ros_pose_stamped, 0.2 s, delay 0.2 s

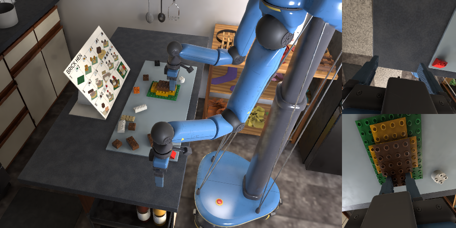R 439 -86 963, 1 0 -100, -2 -100 0, 30. L 378 469 999, 0 0 -100, 0 -100 0, 94. Base. Camera 250 1058 1910, 12 -70 -71, -98 -19 2
right_pose: {position: {x: 0.4391, y: -0.0864, z: 0.9629}, orientation: {x: 1.000, y: -0.011, z: 0.005, w: 0.000}}
right_gripper: {position: 0.0304}
left_pose: {position: {x: 0.3781, y: 0.4693, z: 0.9989}, orientation: {x: 1.000, y: 0.000, z: 0.002, w: 0.000}}
left_gripper: {position: 0.0940}
base: {forward: 0.0000, left: 0.0000, turn_left: 0.000}

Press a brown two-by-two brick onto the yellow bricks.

right_pose: {position: {x: 0.4383, y: -0.0862, z: 0.9566}, orientation: {x: 1.000, y: -0.010, z: 0.002, w: 0.000}}
right_gripper: {position: 0.0002}
left_pose: {position: {x: 0.3796, y: 0.4694, z: 0.9982}, orientation: {x: 1.000, y: 0.000, z: 0.001, w: 0.000}}
base: {forward: -0.0001, left: 0.0001, turn_left: 0.000}
